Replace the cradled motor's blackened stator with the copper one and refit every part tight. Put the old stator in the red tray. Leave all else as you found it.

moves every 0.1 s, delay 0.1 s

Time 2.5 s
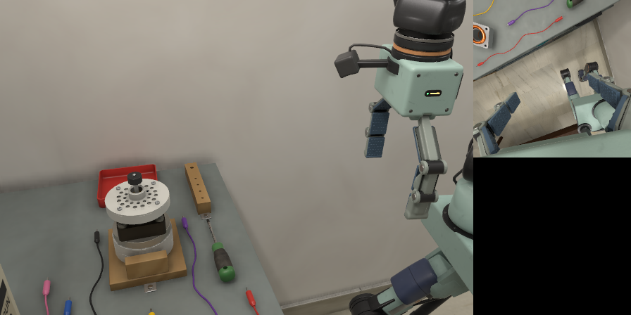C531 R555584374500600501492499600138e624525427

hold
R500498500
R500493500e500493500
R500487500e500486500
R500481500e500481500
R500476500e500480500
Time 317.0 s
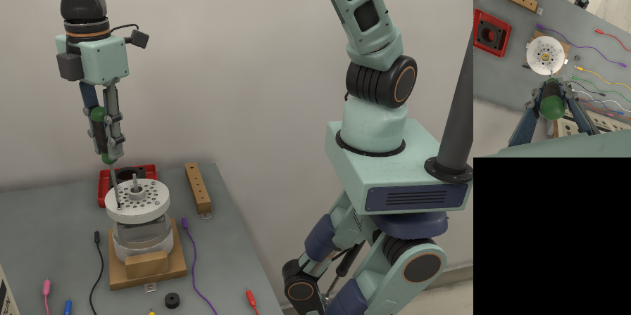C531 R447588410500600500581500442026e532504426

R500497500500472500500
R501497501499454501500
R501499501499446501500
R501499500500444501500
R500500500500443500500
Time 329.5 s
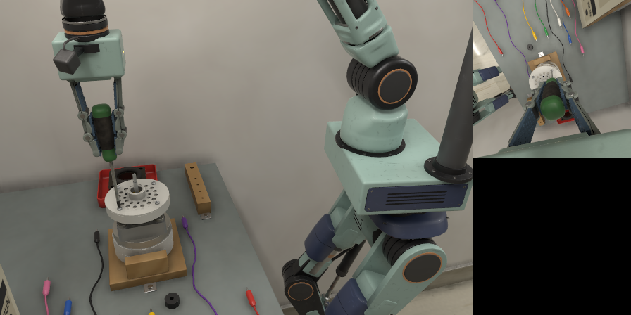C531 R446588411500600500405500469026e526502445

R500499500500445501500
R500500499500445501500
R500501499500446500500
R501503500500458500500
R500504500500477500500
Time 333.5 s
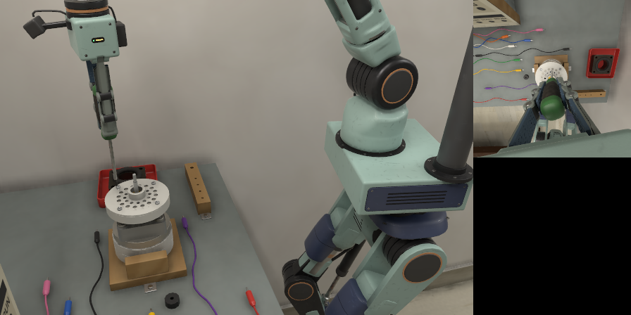C531 R444582421500600500443500582026e529500444

R495499513500444500500
R496498513500444501500
R496498512500448501500
R497498508500467501500
R499500502500488500500
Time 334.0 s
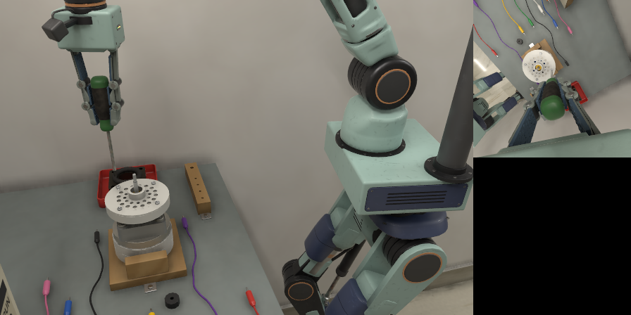C531 R442581427500600500400500505026e526501450

hold
hold
R500509501500499500500
R501518501
R501518500
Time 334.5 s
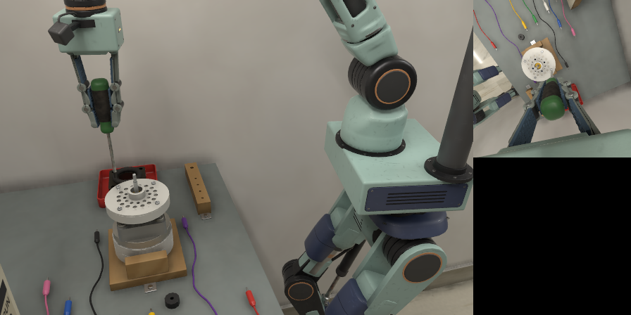C531 R442583428500600500400500493026e526501451

R501512500500504500500
R501506500500522500500
R501503500500542500500e503500490
R501503500500552499500
R501503499500554499500
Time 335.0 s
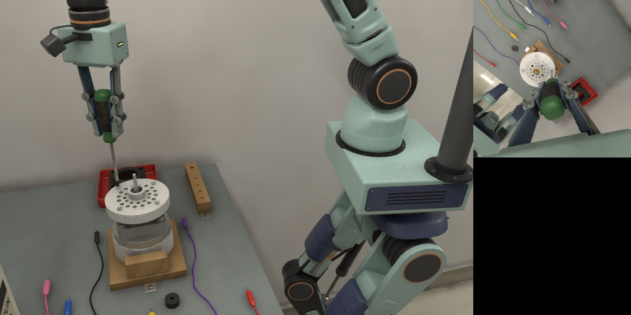C531 R442588428500600500406500533026e526501449

R501503499500556499500
R501503499500555499500
R500503498500555499500
R500503498500554499500
R500503498500554499500
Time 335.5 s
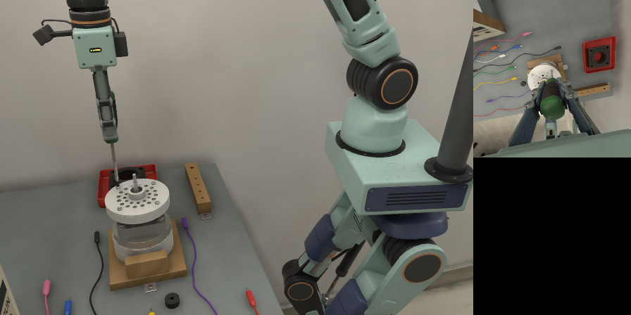C531 R443588428500600500479500598026e527501444

R500503498500554499500
R500503498500554500500
R500503498500554500500
R500503498500555500500
R499503498500555499500e501503486
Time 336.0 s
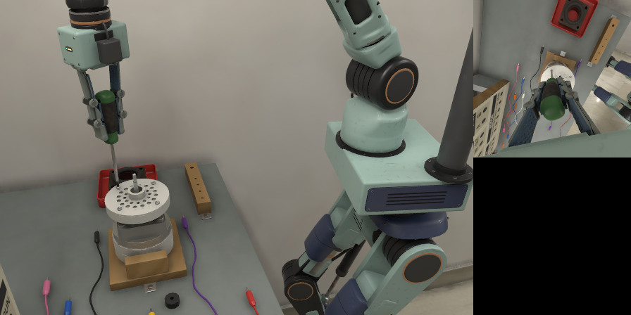C531 R443588427500600500571500571026e528502439

R499503498500555499500
R499503498500555499500
R499503499500555500500
R499504499500554500500
R499504499500554500500
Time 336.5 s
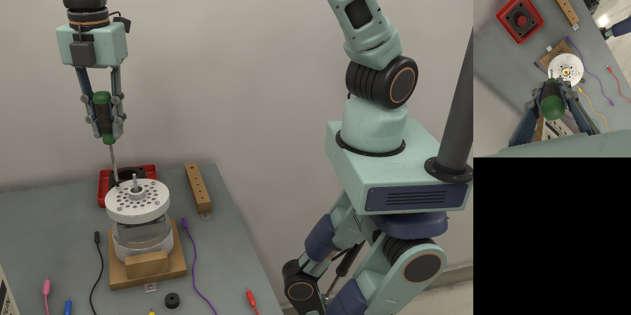C531 R442588427500600500597500477026e529503433

R499504499500554499500
R498504499500555499500
R499504499500552499500
R499504499500532500500
R500504499500512500500
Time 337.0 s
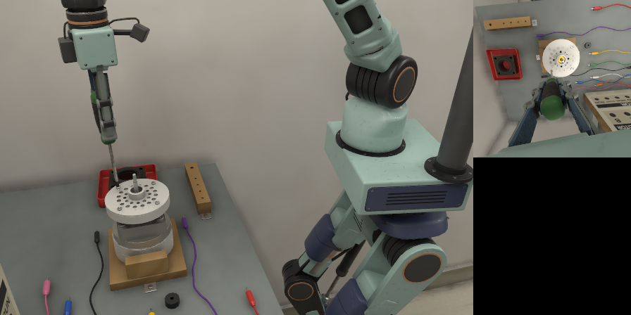C531 R442588427500600500539500408026e529506428

hold
hold
R499500499500497500500
R500497499500489500500
R500497499500471501500
R501497499499454501500
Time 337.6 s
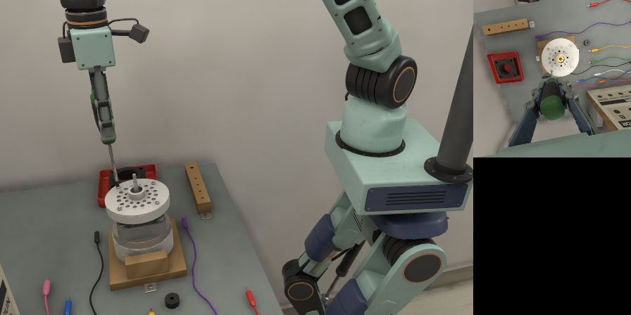C531 R442588427501600500541500409026e529506427

R501498500499446501500
R501499500500444501500
R501500500500445501500e500497508
R501500500500445500500
R501500500500444500500
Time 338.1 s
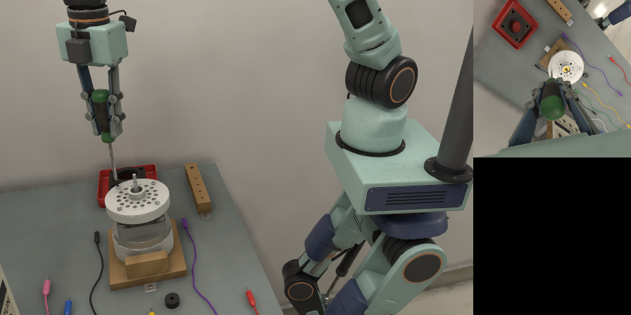C531 R442587427500600500598500481026e529503433

R501499501500444501500
R501499501500443501500
R501500501500444501500
R500500501500444500500
R500500501500444500500
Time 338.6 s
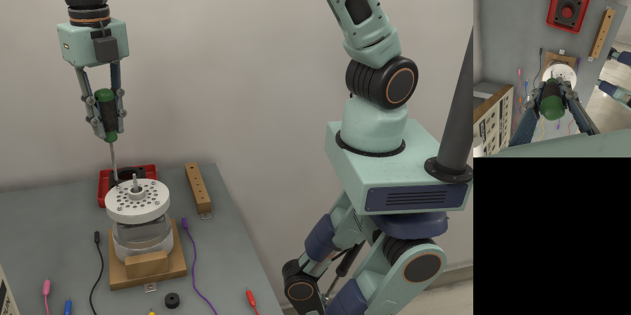C531 R443587427500600500565500576026e529501439

R500500501500444501500
R500500501499444501500
R500499501500445500500
R499499502500444500500
R499500501500444501500
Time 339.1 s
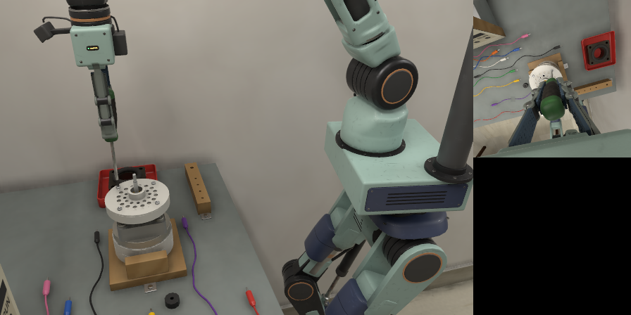C531 R443587428500600500467500594026e528501445

R499500501500444501500
R499500500500445501500
R499500499500444500500
R499500500500444501500
R499500500500446501500
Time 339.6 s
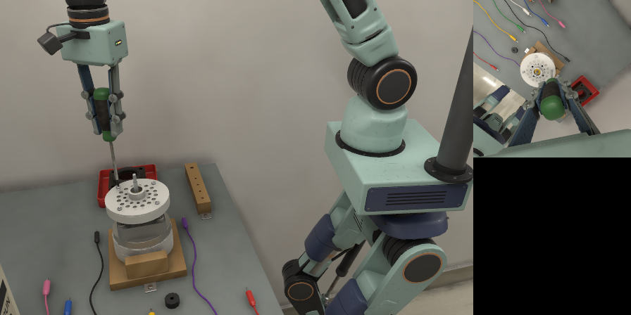C531 R442587428500600500402500519026e526501450

R499502500500458501500
R500505499500477500500
R500505500500511500500
R501502501500540500500e503499490
R501503501500554499500
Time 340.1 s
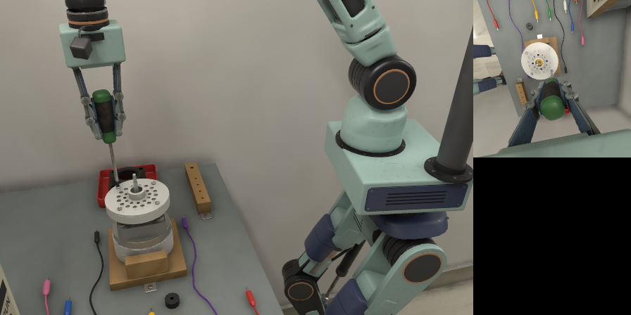C531 R442588428500600500405500468026e525501452

R501503500500557499500
R501503499500557499500
R501503499500558499500
R501503499500558499500
R501503499500558499500
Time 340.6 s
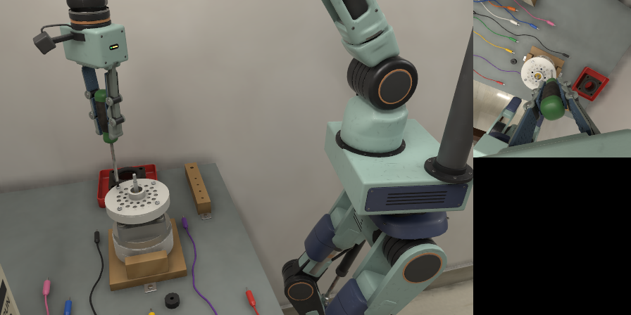C531 R442588428500600499417500555026e527501447

R501503498500557499500
R501503498500557499500
R500503498500557499500
R500503498500557499500
R500503498500558499500
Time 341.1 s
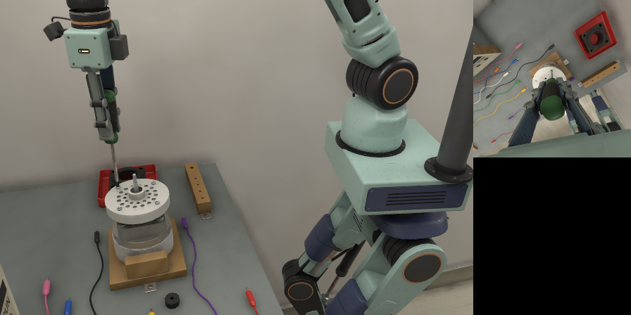C531 R443588428500600500517500599026e528501442

R500503498500558500500
R500503498500557500500e502502486
R499503498499558499500
R499503498499557499500
R499503499500558499500
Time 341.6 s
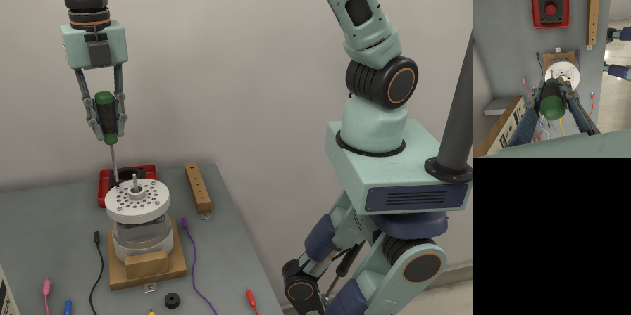C531 R443588427500600500594500535026e529503436

R499503498500557500500
R499503499500557500500
R499503499500558500500
R498503499500554499500
R499503499500535500500
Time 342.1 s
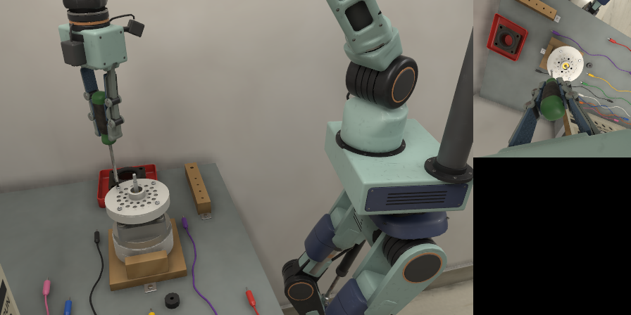C531 R442588427500600500583500445026e529504430

R500503499500513500500
hold
hold
R499500499499497500500
R500497499500490500500
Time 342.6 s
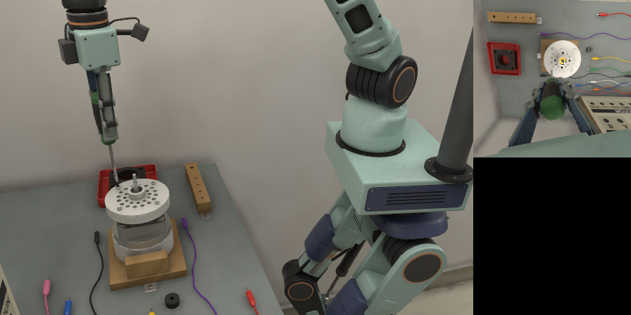C531 R442588427500600500555500416026e529505428

R500497499500472501500
R501497500499454501500
R501499501499446501500
R501500500499444501500
R501500500500443500500e500498508
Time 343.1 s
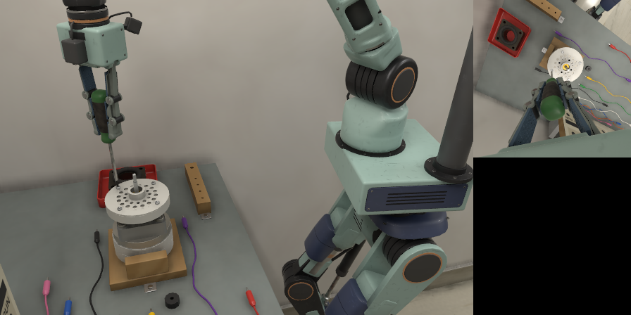C531 R442587427500600500592500462026e529503432

R501499501500445500500
R501500500500445501500
R501499501500444501500
R501499501500443501500
R500500501500444501500
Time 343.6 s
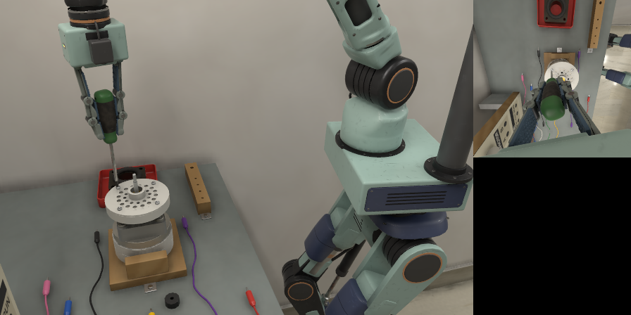C531 R443587427500600500579500561026e529502438

R500500501500445500500
R500499501500444500500
R499500501500443501500
R500500502500444501500
R500500501500444501500
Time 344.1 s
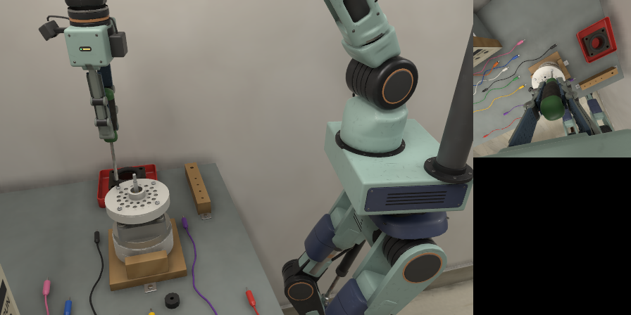C531 R443587427500600500487500599026e528501443

R499500501500445500500
R499500500500444500500
R499500500500444501500
R499499500499445501500
R499499500500444501500
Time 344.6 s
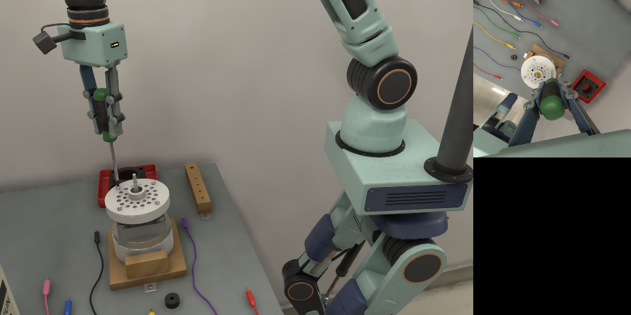C531 R442587428500600500407500538026e526501448

R499500500500443501500
R499500499500447500500
R500503500500459500500
R500505500500478500500
R500504499500510500500
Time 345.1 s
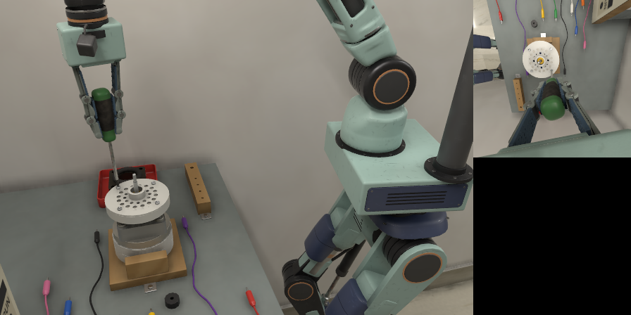C531 R442588428500600500415500447026e524502453

R501502500500540500500e503499490
R501502500500554499500
R501502500500556499500
R501502500500556499500
R501502500500557499500
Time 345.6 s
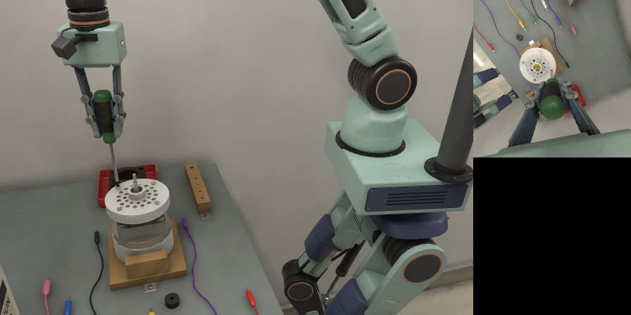C531 R442588428500600500400500507026e526501449

R501502499500557499500
R501503499500557499500
R501503499500557499500
R501503498500557499500
R501503498500558499500
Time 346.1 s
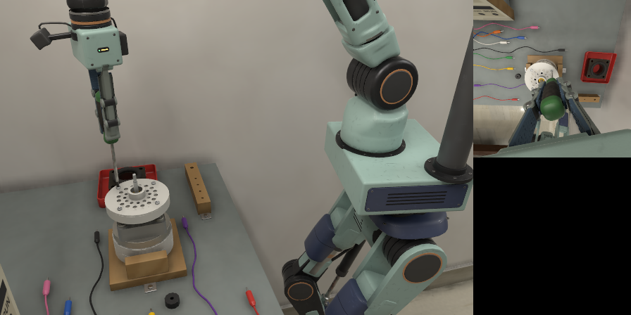C531 R443588428500600500455500589026e527501445

R500503498500557499500
R500503498500556499500
R500503498500557499500e502502486
R500503498500557500500
R500503498500557500500
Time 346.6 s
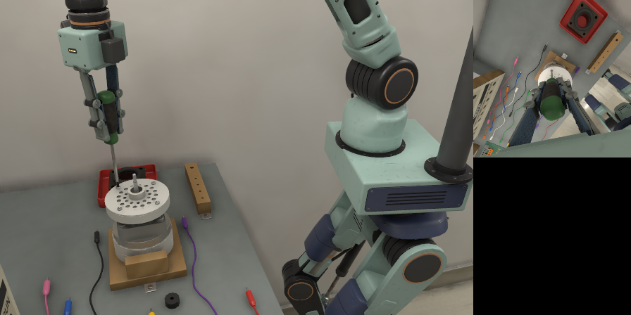C531 R443588427500600500555500583026e528502439

R499503498500558499500
R499503498499557499500
R499503499500557499500
R499503499500557500500
R499503499500557499500
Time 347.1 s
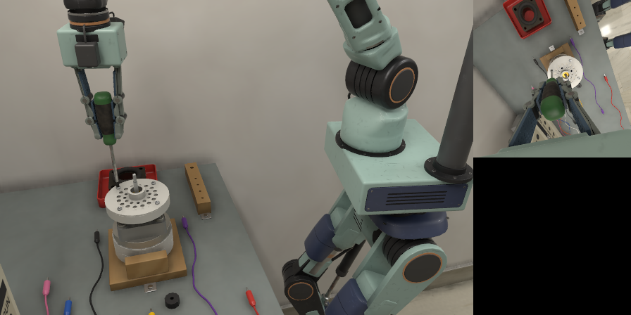C531 R442588427500600500600500504026e529503433

R499503499500554499500
R499503499500535500500
R500503499500513500500
hold
hold
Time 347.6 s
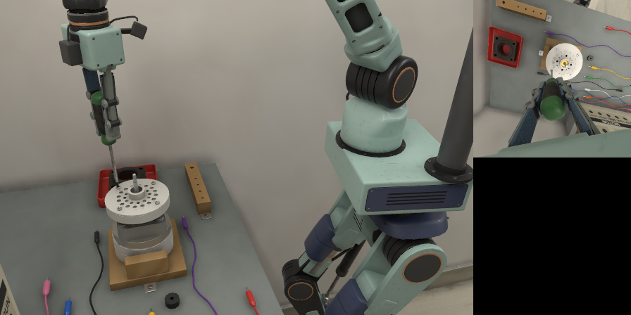C531 R442588427500600500571500430026e529505429

R500500499500497500500
R500497499500490500500
R500497499500471500500
R501498500499454501500
R501499501499446501500
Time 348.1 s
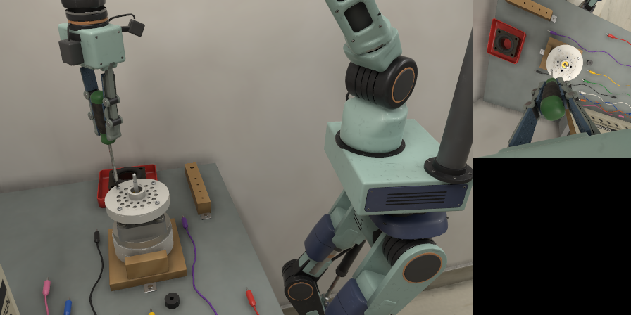C531 R442588427500600500584500446026e529504430

R501499500500445501500
R501499500500443501500e500497508
R501500501500444501500
R501500501500444500500
R501499501500444500500
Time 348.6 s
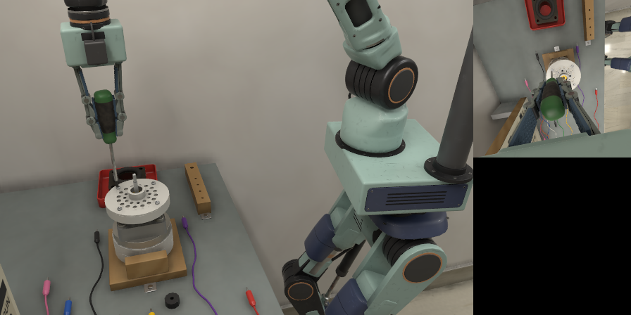C531 R443587427500600500590500544026e529502436

R500499501500445501500
R500500502500445501500
R500500501500444501500
R499500501500443500500
R499499501500443500500
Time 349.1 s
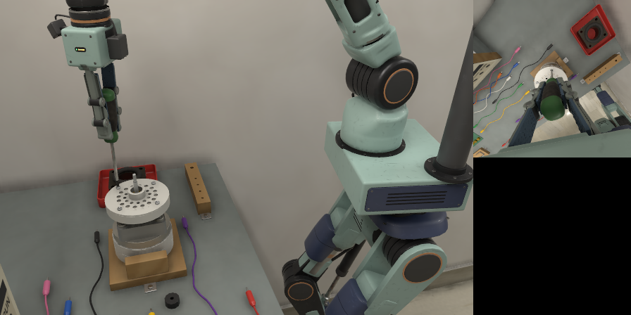C531 R443587427500600500507500600026e528501442

R499500501500443501500
R500500500499444501500
R500499500500444501500
R499499500500445501500
R499500500500443500500
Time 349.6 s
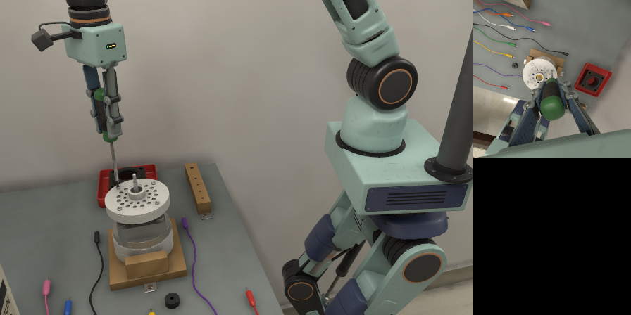C531 R442587428500600500417500556026e527501447

R499500500500444500500
R499500500500444501500
R499499499500444501500
R499500500500446501500
R499503500500458501500
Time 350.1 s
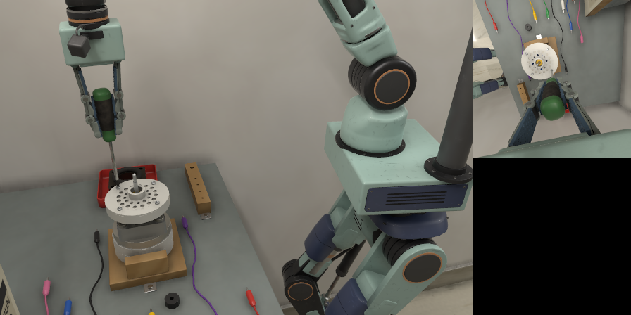C531 R442587428500600500410500456026e525501452

R500506499499478500500
R501504499500511500500e501500494
R500502500500540500500
R501502501500553499500
R501502501500557499500
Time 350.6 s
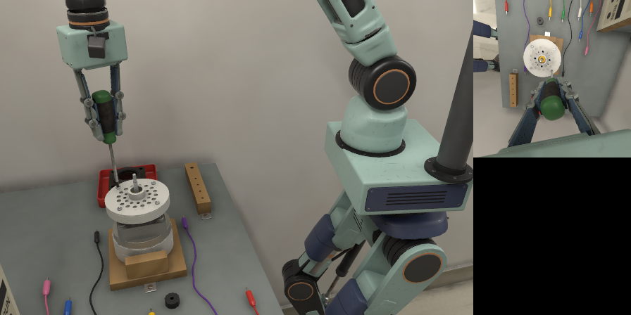C531 R442588428500600500416500446026e525502452

R501502500500558499500
R501502500500558499500
R501502499500557499500
R501502499500557499500
R501502499500558499500
